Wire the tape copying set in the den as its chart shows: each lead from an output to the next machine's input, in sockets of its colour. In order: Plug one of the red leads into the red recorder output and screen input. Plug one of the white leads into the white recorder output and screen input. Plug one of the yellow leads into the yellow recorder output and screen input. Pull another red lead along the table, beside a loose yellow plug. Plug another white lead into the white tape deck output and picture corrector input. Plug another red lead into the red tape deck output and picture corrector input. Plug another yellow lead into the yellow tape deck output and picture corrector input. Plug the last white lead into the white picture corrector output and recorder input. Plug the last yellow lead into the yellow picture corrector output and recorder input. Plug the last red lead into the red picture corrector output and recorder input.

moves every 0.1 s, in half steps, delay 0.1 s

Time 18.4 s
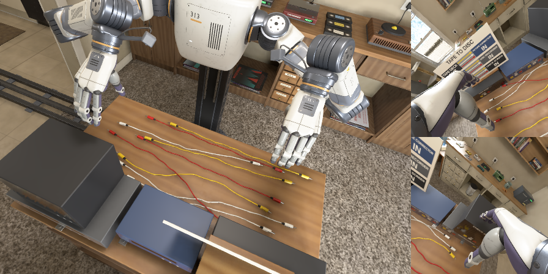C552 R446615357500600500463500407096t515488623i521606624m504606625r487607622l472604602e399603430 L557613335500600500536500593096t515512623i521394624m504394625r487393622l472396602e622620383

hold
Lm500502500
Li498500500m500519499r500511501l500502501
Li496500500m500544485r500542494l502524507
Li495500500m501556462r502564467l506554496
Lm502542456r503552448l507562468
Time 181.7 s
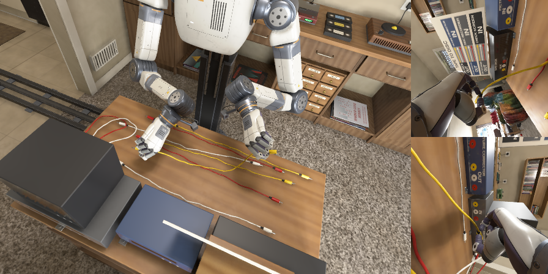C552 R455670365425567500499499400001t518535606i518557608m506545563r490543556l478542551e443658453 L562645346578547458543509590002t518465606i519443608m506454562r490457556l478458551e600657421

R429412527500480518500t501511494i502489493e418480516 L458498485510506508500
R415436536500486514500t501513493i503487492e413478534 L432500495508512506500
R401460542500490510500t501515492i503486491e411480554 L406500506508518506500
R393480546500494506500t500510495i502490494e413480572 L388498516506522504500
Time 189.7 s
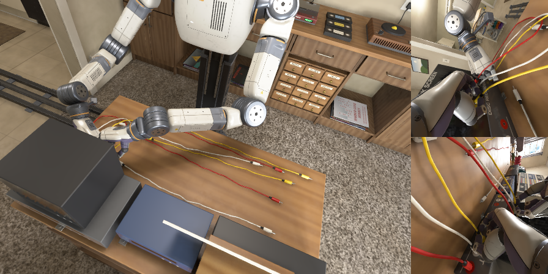C552 R409687362466577446592514463001t518535607i518557609m506545563r490543556l478542551e415651474 L435669353464583457591521464001t519465607i519443608m506455563r490457556l478458551e550643389

Rt501514492i503487492
Rt501515491i503486491
Rt502517490i504484490
hold
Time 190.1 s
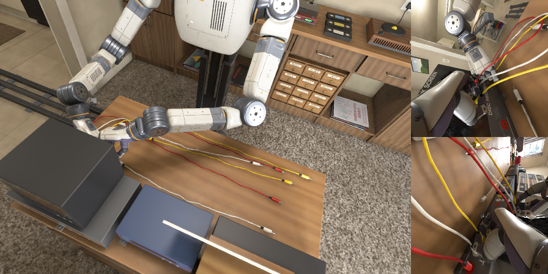C552 R409688362466577445592514463001t518535607i518557608m506545563r490543556l478542551e415651474 L434669353464583457591521463001t519465607i518443608m506455563r490457556l478458551e549643389

L498502490
L498502486
hold
hold
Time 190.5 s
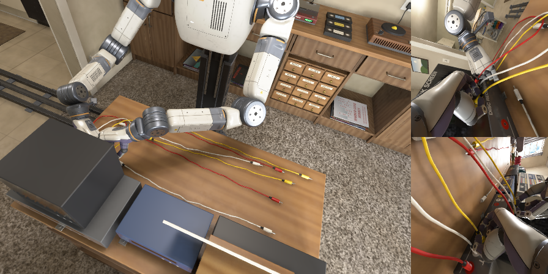C552 R409687362466577445592514463001t518535607i518557609m506545563r490543556l478542551e415651474 L434669352464583457591521463001t520466607i519444608m506455563r490457556l478458551e549643388

hold
R496502498 L500504494t500487493i502511493
R498502500t501512493i502489493m500499503r500499502l500499501 L502504498t500496498i501504498
R498502502t500504497i501497497m500498507r500498506l500499503 L502504500t500501500i500499500
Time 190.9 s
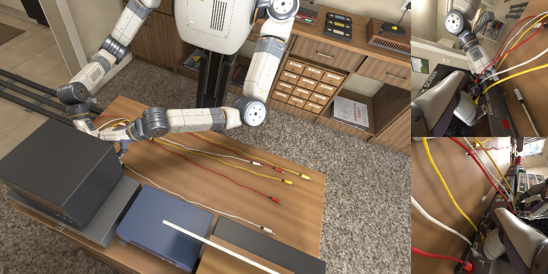C552 R409688362466577445592514463001t518535607i518557609m507545563r490543556l478542551e415651474 L434669352464583457591521463001t520466607i519443608m506455563r490457556l478458551e549643388

R500500504t500499499i500503499m500499507r500499506l501497506 L504502502t500504500i499497500
R502500508t500498500i500504499r500498508l501498507 L504502508
R506502514i500504500m500500502r500499505 L504502516i500498500
R508504516m500500502r500499503 L504502520t500499500
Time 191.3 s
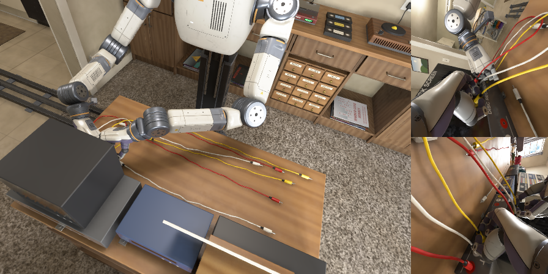C552 R410688363466577446592514463003t517534606i518560608m507544570r490541564l479539558e415652475 L435670353464583457591521464006t520469607i518441608m506455563r490457556l478458551e550643389

R508506512i500501500m500500504r500500501l500500501 L502504518t499498500i500498500m500501505r500501502l500501501
R506506506r500500501 Lm500500506r500502506l501503503
Lt499499499m500500506r500502504l501502506
Lt499500499m500500506r500501507l501501504
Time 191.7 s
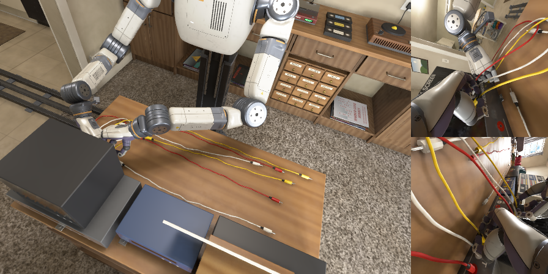C552 R411689365466577446592514463005t517533607i518562608m507543573r490540566l479539559e415652477 L435670356464583457591521464005t519467607i518439608m506456568r490458559l478460553e551645390

Lm500500502r500501505l500500502
Lt499500500m500500502r500501505l500500502
Lm500500502r500500502
Lm500500502r500500501
Rt500505500i500495500 Lt500495500i500505500m500500503l501501503
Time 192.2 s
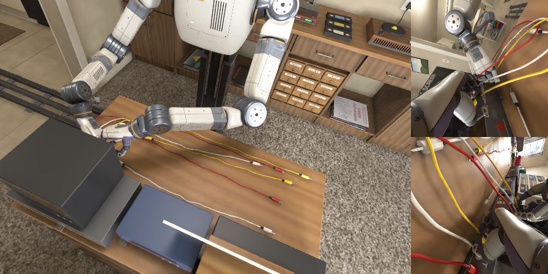C552 R411689365466577446592514463005t517533607i518562608m507544574r490540566l479539559e415652477 L435670356464583457591521464005t518467606i518439608m506456573r490460566l478460557e551645390

hold
Ri500495500 Lm500500501
Ri501495500 Lt500503500i501505500
Rt500499500i501495500 Li501505500
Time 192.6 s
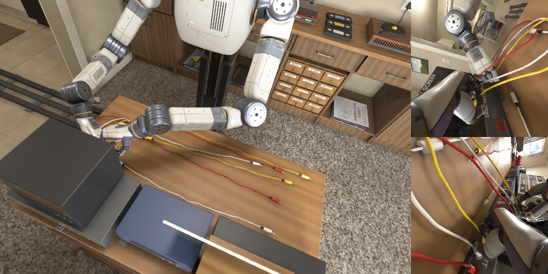C552 R411689365466577446592514463000t518537607i519556608m507544574r490540566l479539559e415652477 L435670356464583457591521464000t518464607i518443608m506456574r490460566l479461560e551645390

Rt500496500i501495500 Li501505500
Rt501503497i501495497r500500499 Li501505499
Rt501512493i502490493m500500497r500500497l500501498 Li500505499
Rt502519489i503486489l501500497 Li500505499
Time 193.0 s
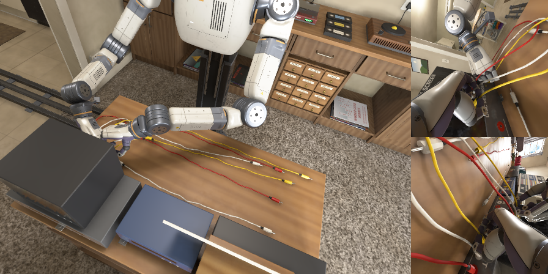C552 R411689365466577446592514463000t518536606i519552607m507544573r490540565l479539559e415652477 L435670356464583457591521464000t518467607i520449608m506456574r490460566l479461560e551645390

Rt502517491i503487491m500500497r500500497l501501497 Lt500495498i500503498m500500499l500500499
Rt501511494i502490494m500500497r500500497l501501497 Lt501489496i502507495m500500497r500500497l500500498
Rt500506497i501494497m500500497r500500497 Lt501485493i502511492l501500497
Rm500500497r500500497l500500498 Lt502486493i503512492m500500497r500500497
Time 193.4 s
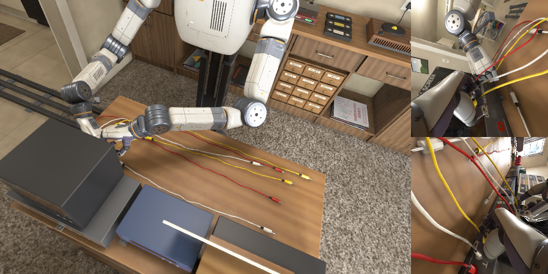C552 R411689365466577446592514463000t518538605i519552607m507544569r490540561l479540555e415652477 L435670356464583457591521464000t518465606i519450608m506456572r490460564l479461558e551645390

Rm500500497r500500497l500500498 Lt501487493m500500497r500500497l501499497
Rm500500497l500500498 Lt501491496i502508495m500500497r500500497
Rm500500497r500501497l500501498 L500500500m500500497r500500497l500500498
Lm500500497r500500497l500500498
Rm500501498l500501498 Lm500500497l500500498
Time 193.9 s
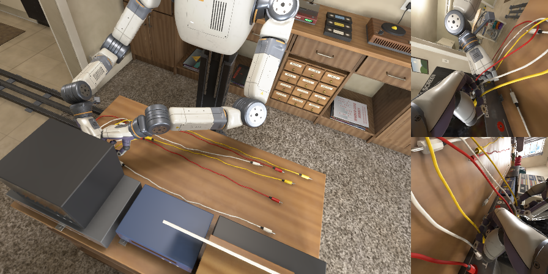C552 R411689365466577446592514463000t518537606i519552607m507544565r490541557l479541552e415652477 L435670356464583457591521464000t518465606i519450608m507456568r491460560l479461554e551645390

R498500496 L498498496
R496502492m500501498r499501499l500501499 L496498492m500500497r499499498l500499498
R494502488t501508496 L496496488
R494502486t501510495i502491495r499502499 L496498484t501489494i502510493m500499498
R492500484t501511494i502490494 L494500482t501487493i503511492r500499499l500499499
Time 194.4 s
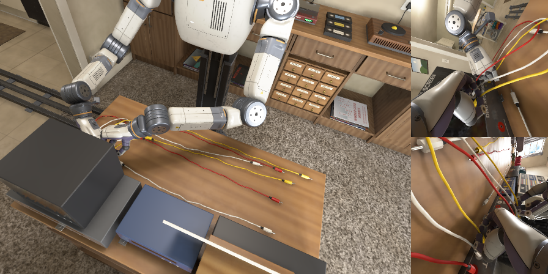C552 R411689365466577446592514463000t518537605i519552607m507545562r490542556l478542551e415652476 L435670355464583458591521464000t518465606i519450608m507456564r490459557l479460552e550644389

R492500482t501513493i502488493 L494500482t501485492i503513491m500499499
Rt502514492i503487492 Lt501484492i503514490r500498499l500499499
Rt502516492i503486492 L496502484t502482490i504515488
Ri503486491 L498502486i504516488
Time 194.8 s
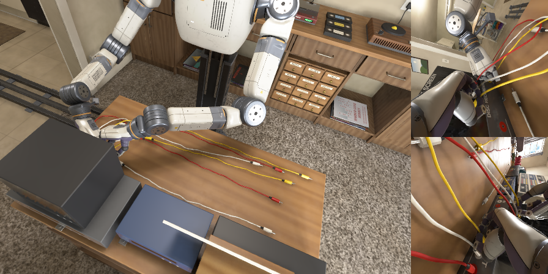C552 R410689363466577446592514463000t518538605i520552606m507545562r490543556l478542551e415652475 L434670355464583457591521464000t518465606i519450607m507455563r490458556l478458551e549644389

hold
Ri503486491
R494500490
R494500488 L496502488
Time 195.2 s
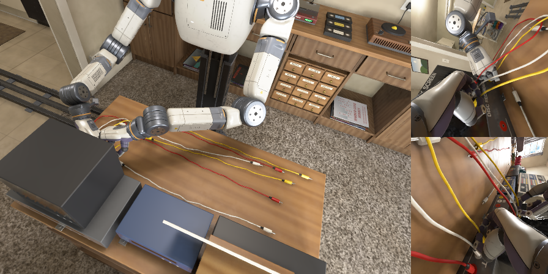C552 R410689363466577446592514463000t518538605i519552606m507545562r490543556l478542551e415652475 L434670354464583457591521464000t518464606i519450607m507455563r490457556l478458551e549644389

R494500486 L496502486
hold
hold
R496500492 L500500490
R498500500 L502500496
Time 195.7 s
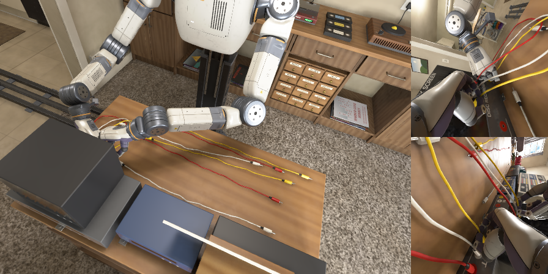C552 R410689363466577446592514463000t518538605i519552606m507545562r490543556l478542551e415652475 L434670354464583458591521464000t518464606i519450607m507455563r490457556l478458551e549644389

R500500502e506504508 L502500500
R500500504 L502500504
R502500502
Rt501514492i502487492 L502500502t501484492i503514490
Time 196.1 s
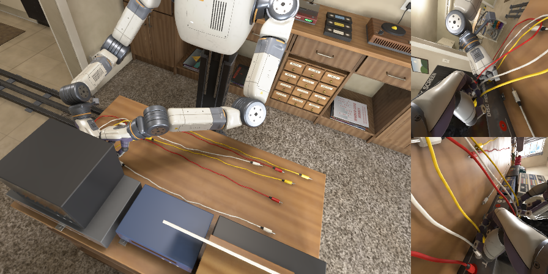C552 R410689364466577445592514463000t518539605i519552607m507545562r490543556l478542551e416652476 L435670354464583457591521464000t518464606i519450607m507455563r490457556l478458551e550644389

Rt501509495i502491495 Lt501489494i502510493m500500499r500499499
Rt500506497i501493497 Lt501492496i502508495
R500500502t500507497
hold
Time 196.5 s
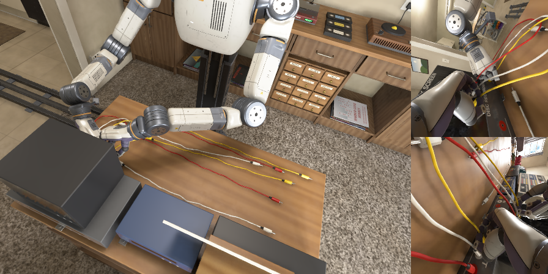C552 R410689364466577446592514463000t518538606i519552607m507545562r490543556l478542551e416652476 L435670354464583457591521464000t518464606i519450608m507455562r490457555l478458551e550644389

Lm500500501
R500500502
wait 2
R500500502 L500500502
R500500504 L502500504
R502500504
R502500504t502509495i502491495 Lt501490495i502509494
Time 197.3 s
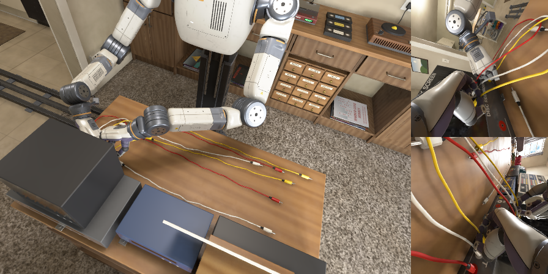C552 R410689364466577446592514463000t517538606i519552608m507545562r490543556l478542551e416652476 L435670354464583457591521464000t518464606i519450608m507455563r490457555l478458551e550644389

Rt502511494i502490494 Lt501488494i502511493
Rt502513493i503488492 Lt501487493i503512492
Rt502514492i503487491 Lt502485492i503513490
Rt502516491i503486490 Lt502483490i503515488
Rt503517489i504484488 Lt502482489i504516487
Rt502515490i503487490m500500501r500500501l500500501 Lt502485491i503513490m500500501r500501501l500500501
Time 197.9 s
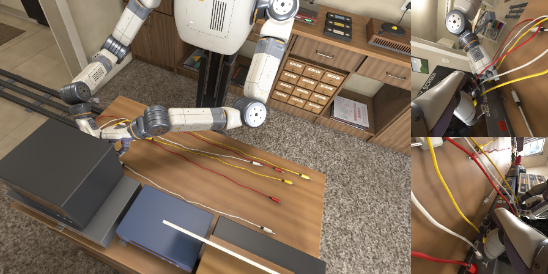C552 R410689364466577446592514463000t518539606i519551608m507545562r490543556l478542551e416652477 L435670355464583458591521464000t518463606i520451607m507455563r490457555l478458551e550644389

R500500498t501506496i501496496m500499505r500500503l501498502 L500498500t501492495i501504495m500500502r500502504l500500503
Rt499496501i499507500m499499510r500498507l501499505 L498498498t500501500i499492500m500501506r500503508l501502507
Rt499492502i498510501m499500507r500498508l501498504 Lt500504501i498488501m500501506r500502505l501502504
Rt499491502i499510501m500500503l500499503 Lt500506501i498488501l500501503
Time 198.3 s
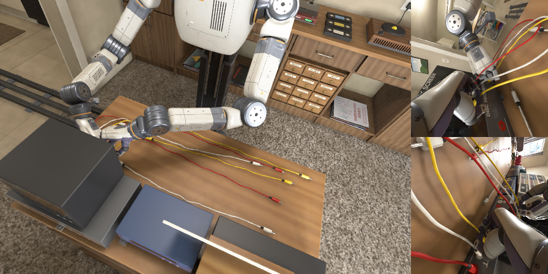C552 R410689364466577446592514463000t518539606i519555607m506544569r490542560l479541554e416652476 L435670355464583457591521464000t517463606i519447607m507456567r490459561l478460555e550644389

Rm500500502r500499503l500500502 L500500500t500505501r500500502l500500502
Rt500496500i500502500m500500502r500500502l500500502 Lt500502500i500498500m499500502
Li500501500m499501505r500500502
R498500498i500499500m500500502r500500501l500500502 Lt500499499m500501504r500500502l500500501
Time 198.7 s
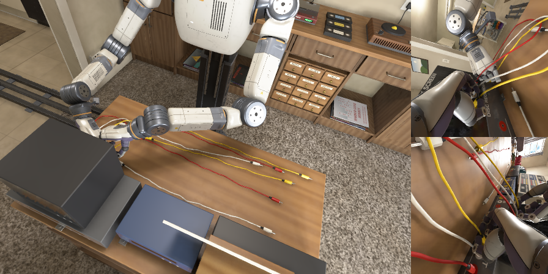C552 R410689364466577446592514463006t517532607i518562608m506544572r490540565l478540557e416652476 L435670355464583457591521464006t518468607i518438608m506456570r490460564l478460558e550644389

R496492508 L504492506t500502500i500498500m500500502r500500502
R494476526 L508478518m500499501
R493454542500502498500t500501500m500500501l501499501 L522464526500496498500l501501501
R491434548502508496500t500502500 L544460525498486494500m500500501
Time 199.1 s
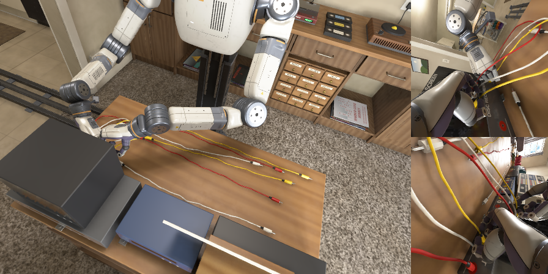C552 R410686367466577446592514463007t517531607i518562608m506544574r490540566l478540559e414651481 L436667356464583457591521464008t517470607i518436608m506456574r490460566l478460559e552645390

R487422546506512494500 L566466515498476488500
R487418536508516494500e478484516 L580478502498468484500
R486420526508518492500 L586486490498464482500
R488424522508520492500 L586490488498462482500
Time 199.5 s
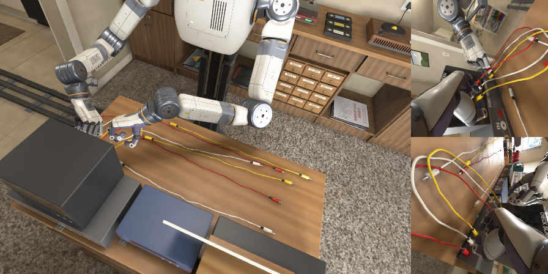C552 R408673375465579450589512457005t517532607i518561608m506544574r490540566l479539559e410649485 L447662359475584452596514476009t517470607i518436608m506456574r490460566l479461559e557647391

R496428518508522492500 L590492486498460482500
R508436512506526492500 L596496486498460484500
R520452506502528494500 L604502482498460486500
R528468497500528496500 L610508478500462492500
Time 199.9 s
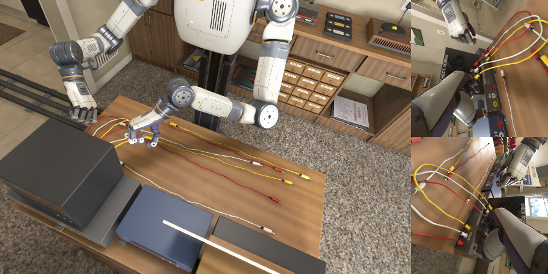C552 R407658379462584460581509442005t517532607i518561608m506544574r490540566l479539559e407647483 L467660356500585447600503504009t517470607i518436608m506457574r490460566l479461559e567650394

R536480493500528496500 L614514476500462496500
R542486489498530496500 L616516476500464498500
R546492487498532498500e541530471 L614516476500466498500
R550494485496532498500 L616516476500466498500
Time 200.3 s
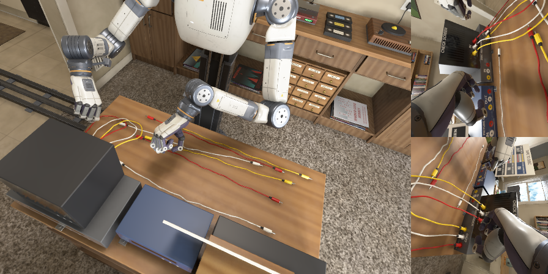C552 R414655378457584468569507428005t517532607i518561608m506544574r490540566l479539559e413651479 L490662352514585449596501529009t517470607i518436608m506457574r490460566l479461559e582653399

R550494483496532498500 L614516476500466498500
R550494483496532498500 L616516474500464498500
R550494483496534498500 L616516474500464498500
R550496485496532498500 L616516474500464498500
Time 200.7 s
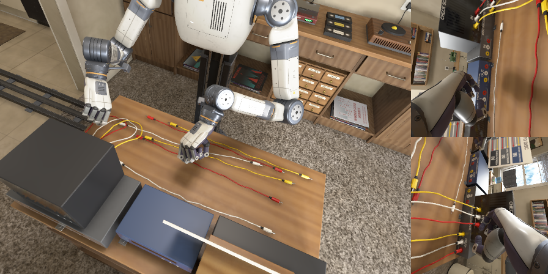C552 R423653376452584475551504414005t517532607i518561608m506544574r490540566l479539559e422656472 L513665347526585454587500550009t517470607i518436608m506457574r490460566l479461559e596652405

R550498485496530498500 L614516476500466500500
R548500483498528498500 L614516474500466500500
R552510479498528500500 L610520474500468500500
R562522475498530500500e547508463 L603526472498472498500
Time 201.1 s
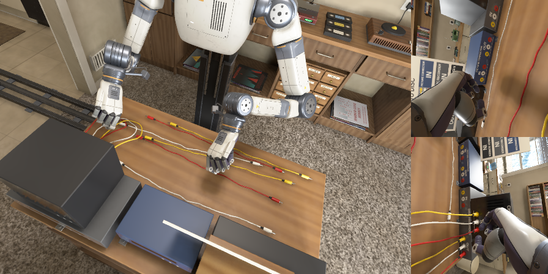C552 R433653373450585483533501406005t517532607i518561608m506544574r490540566l479539559e432659465 L535668342536585461573500568009t517470607i518436608m506457574r490460566l479461559e609649412

R575538469498528500500e527500465 L595532472498476498500
R581556462498524502500e505488460 L589538470498480498500
R583568458500520502500e497482454 L589540470498482500500
R583568458500520502500e515486448 L593540468498482500500
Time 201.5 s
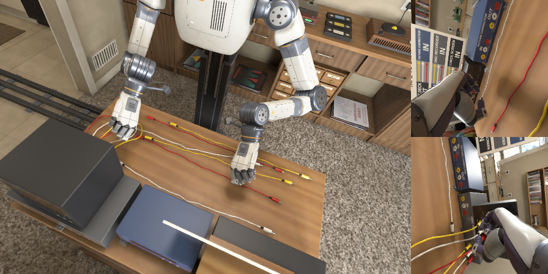C552 R445659368447584491517500401005t517532607i518561608m506544574r490540566l479539559e436659460 L552674338542584466563500578009t517470607i518436608m506457574r490460566l479461559e616646416

R575550467500522500500e543494451 L599534470498478498500
R564526477500524498500 L603528472498474496500
R548506485500522496500 L594520478500474496500
R530496491498518498500 L572512485500478496500
